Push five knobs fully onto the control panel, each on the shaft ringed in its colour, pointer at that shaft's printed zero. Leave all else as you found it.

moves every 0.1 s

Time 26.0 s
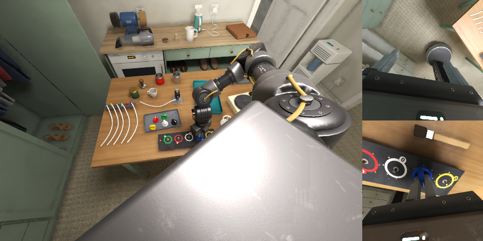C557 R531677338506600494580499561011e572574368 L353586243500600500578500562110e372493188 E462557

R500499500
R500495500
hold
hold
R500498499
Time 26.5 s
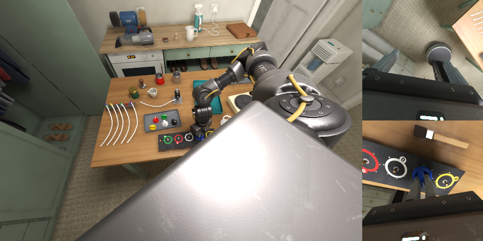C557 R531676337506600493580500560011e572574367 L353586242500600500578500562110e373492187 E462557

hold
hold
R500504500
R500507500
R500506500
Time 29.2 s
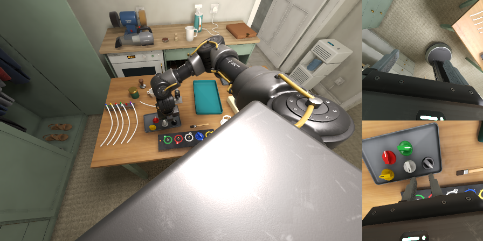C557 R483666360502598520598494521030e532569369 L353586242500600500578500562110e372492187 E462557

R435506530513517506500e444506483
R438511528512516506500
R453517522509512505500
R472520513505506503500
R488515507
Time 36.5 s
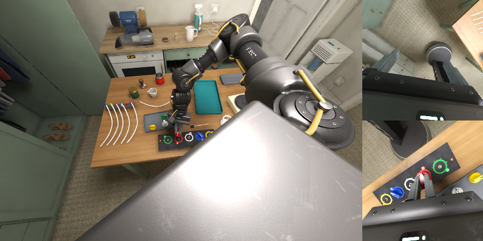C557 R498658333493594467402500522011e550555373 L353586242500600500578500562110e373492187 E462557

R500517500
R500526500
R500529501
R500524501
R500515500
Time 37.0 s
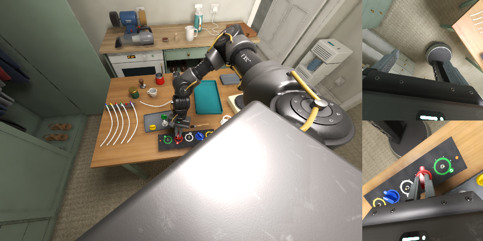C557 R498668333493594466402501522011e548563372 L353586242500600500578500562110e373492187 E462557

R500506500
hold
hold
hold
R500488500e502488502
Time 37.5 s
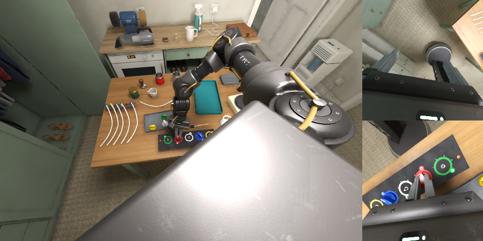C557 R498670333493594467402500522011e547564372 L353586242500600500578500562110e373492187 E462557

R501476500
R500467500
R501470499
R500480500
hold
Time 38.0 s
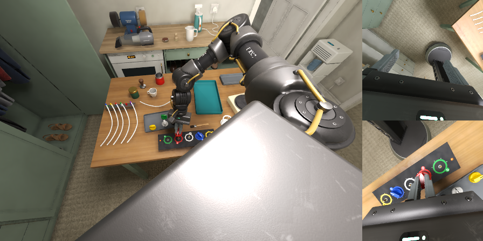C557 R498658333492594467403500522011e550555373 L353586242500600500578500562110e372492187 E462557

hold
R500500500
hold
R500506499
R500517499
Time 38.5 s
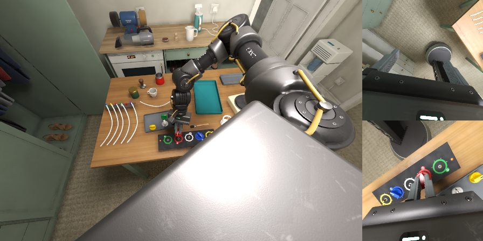C557 R498659333493594467402500522011e550555373 L353586242500600500578500562110e372492187 E462557

R500526499
R500529500
R500524501
R500516500
R500507500
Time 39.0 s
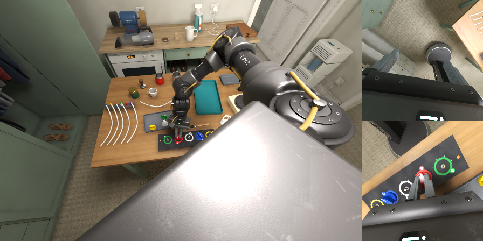C557 R498670333493594466402500522011e547564372 L353586242500600500578500562110e373492187 E462557

hold
hold
hold
R500496500497501501500
R500492499494500502500
R500495499492500502500
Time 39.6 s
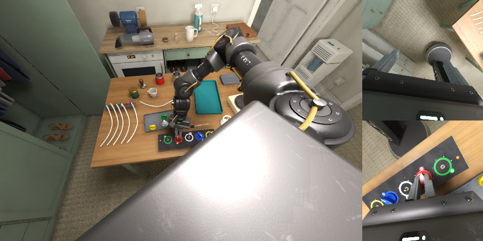C557 R498669333491593463403500523011e549564372 L353586242500600500578500562110e373492187 E462557

R500500499493500502500
R500505500
R500505500498500500500
hold
hold
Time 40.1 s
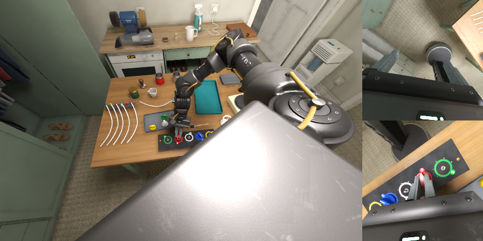C557 R498670333490590457403500523011e550565372 L353586242500600500578500562110e373492187 E462557

hold
hold
R501502500
R501504500501500500500
R500506500
R500505499
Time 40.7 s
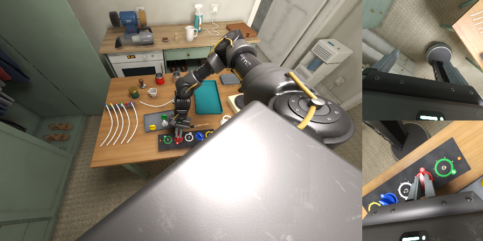C557 R498671333490590458403500523011e549566371 L353586242500600500578500562110e372492187 E462557

R500506499
R500509499
hold
hold
hold
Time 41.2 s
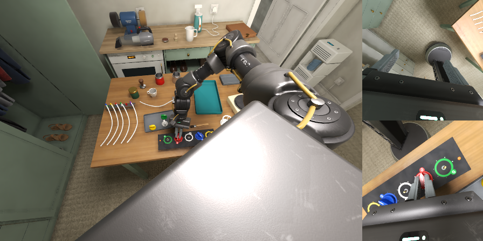C557 R498672333490590458403500522011e549566372 L353586243500600500578500562110e372493188 E462557

R500502499
R500496499e500495501
R500495499e500494501
Re500494501
hold
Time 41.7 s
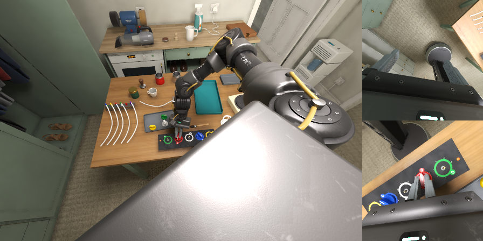C557 R498671332490590458403500523011e549565371 L353586242500600500578500562110e373492187 E462557

R501499500
hold
R500501501
R500503500
R500505499
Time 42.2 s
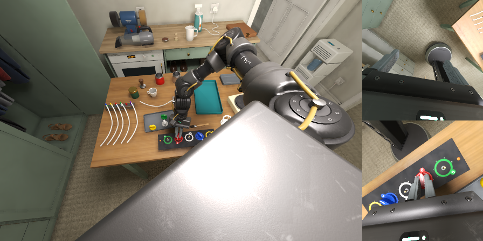C557 R498670333490590458403500523011e549565372 L353586242500600500578500562110e373492187 E462557

R500505499
R500506499
R500508500
R500509500
hold
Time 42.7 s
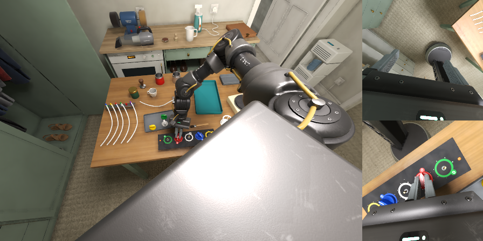C557 R498672333490590458403500522011e548566372 L353586243500600500578500562110e372492188 E462557

hold
hold
R500502500501500500500
R500496500
R500495500
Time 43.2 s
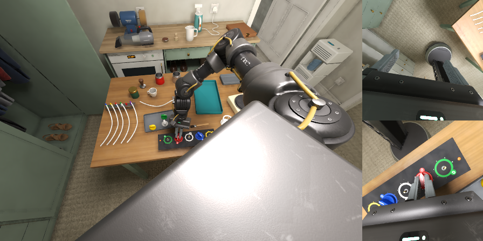C557 R498671332490590458403500522011e549565372 L353586242500600500578500562110e373492187 E462557

hold
R501498499
hold
hold
R500502501
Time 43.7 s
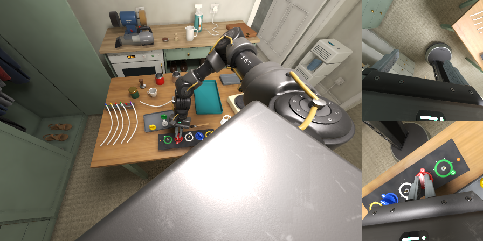C557 R498670332490590459403500522011e549564372 L353586242500600500578500562110e373492187 E462557

R501504502
R501506502
R501506501
R500507500
R500508500
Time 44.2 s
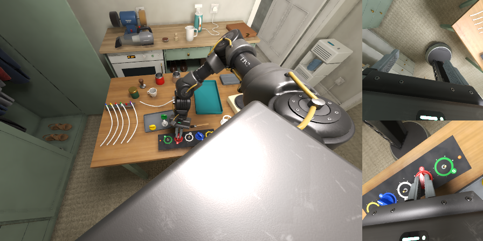C557 R498673333490590459403500522011e549566372 L353586242500600500578500562110e373492187 E462557

R500507499
hold
hold
hold
R500498500
R500492500
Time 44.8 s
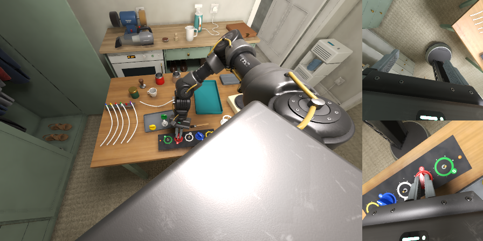C557 R498673333490590459403500522011e549566372 L353586242500600500578500562110e372492187 E462557

R500490500
hold
hold
R500500499
hold
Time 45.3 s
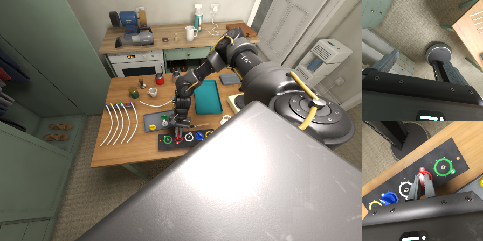C557 R498670333490590458403500522011e550564372 L353586242500600500578500562110e373492187 E462557

R500502500503500499500
R500503500507500498500
R500505499509500498500
R500505499
R500506500
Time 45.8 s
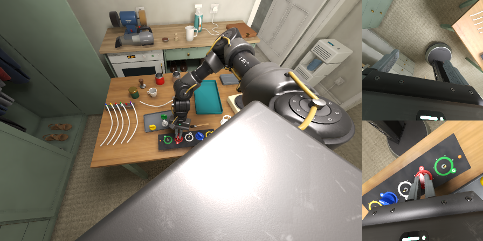C557 R498672333492594467403500523011e547565372 L353586242500600500578500562110e373492187 E462557

R500507500
R500507500
hold
hold
hold
R500507500
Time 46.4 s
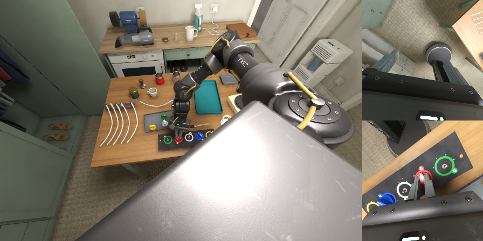C557 R498674333492594467403500522011e547566372 L353586242500600500578500562110e373492187 E462557

R500513500
R500518500
R501520500
R501519500
R501518500
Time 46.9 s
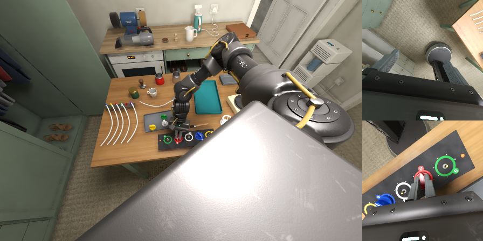C557 R498676334492594466403500522011e546568373 L353586243500600500578500562110e372493189 E462557

R501511500
R501503500
R501498500
R500495500
R500494500
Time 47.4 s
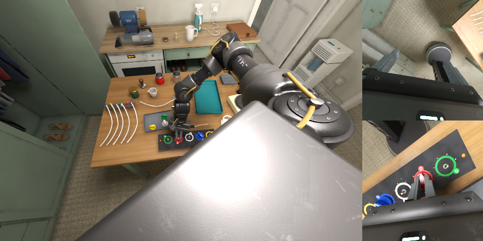C557 R499675333492594467403500523011e547567371 L353586242500600500578500562110e373492187 E462557

hold
hold
hold
hold
R500504500
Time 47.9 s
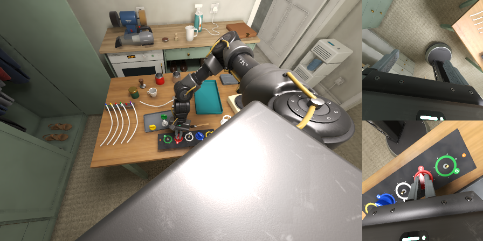C557 R498675333492594467403500523011e547567371 L353586242500600500578500562110e373492187 E462557

R501507500
R501507499
hold
hold
hold
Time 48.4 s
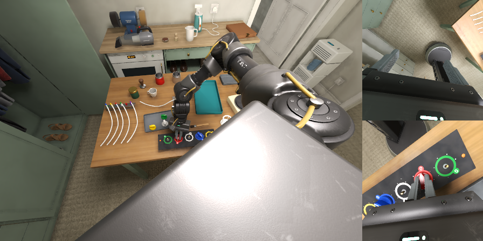C557 R498676333492594467403500522011e546568371 L353586242500600500578500562110e372492187 E462557

R501503500500500500519
hold
hold
hold
R501502500
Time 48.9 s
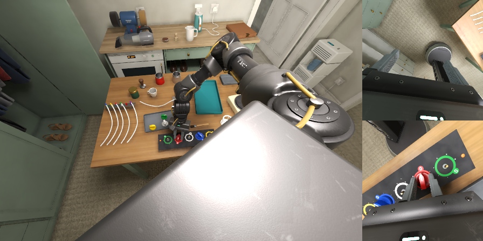C557 R498676333492594467403500522029e547568371 L353586242500600500578500562110e373492187 E462557

R501494500
R499484501
R492476505501504499500e498481503
R483475508501509499500e495480503
R470481515502520498500
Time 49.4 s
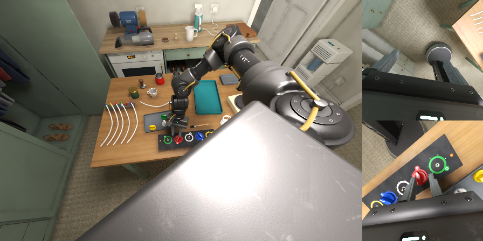C557 R494668335490594468405500530030e546563372 L353586242500600500578500562110e372492187 E462557

R460488520503531498500
R454494524504537498500
R454498525503539499500
R454501525502539501500
R455503524501539502500
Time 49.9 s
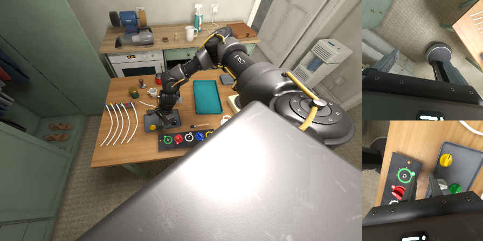C557 R472666347477596483440500580030e539564371 L353586242500600500578500562110e373492187 E462557

R454506524499539503500
R457510522498537504500
R467516518499529504500
R478519512500519503500
R490515506500509502500
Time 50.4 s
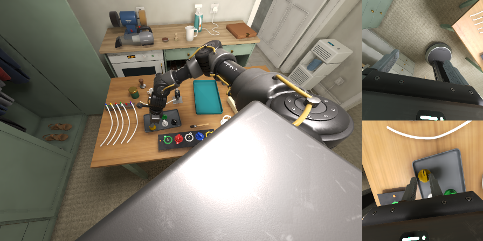C557 R456672355467594495484500599030e531573368 L353586242500600500578500562110e373492187 E462557

hold
hold
hold
hold
R500510500
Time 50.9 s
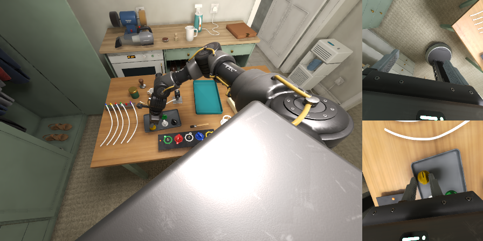C557 R455673355466594495485500599030e531574368 L353586242500600500578500562110e373492187 E462557

R500519500500501500500
R500524500
R500520500
R500512500
hold
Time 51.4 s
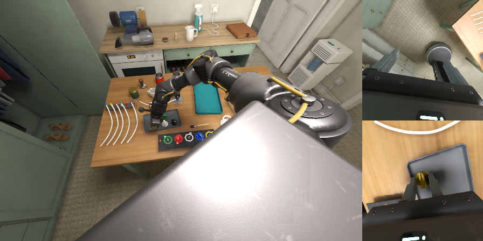C557 R455681355466594495486500599030e529580365 L353586242500600500578500562110e372492187 E462557

hold
hold
R500500500500500500470
hold
hold
hold
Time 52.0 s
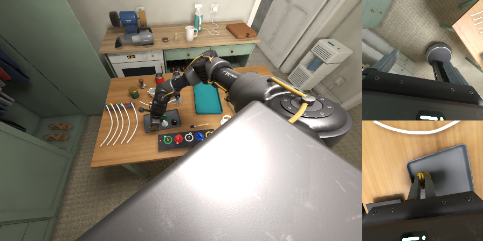C557 R455682355466594495486500599011e529580365 L353586242500600500578500562110e373492187 E462557

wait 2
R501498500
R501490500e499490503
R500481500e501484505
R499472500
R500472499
